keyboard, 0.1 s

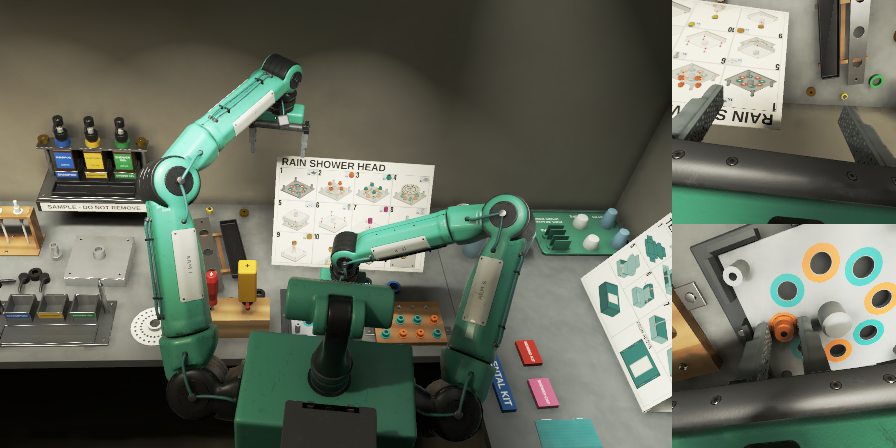R 127 1271 1032, 0 100 0, -100 0 5, 26. L -51 956 1258, 0 100 0, -100 0 5, 110. Base. Camera 1306, 6 69 72, 100 -9 0

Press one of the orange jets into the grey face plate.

R> d1 r8 s1 z5
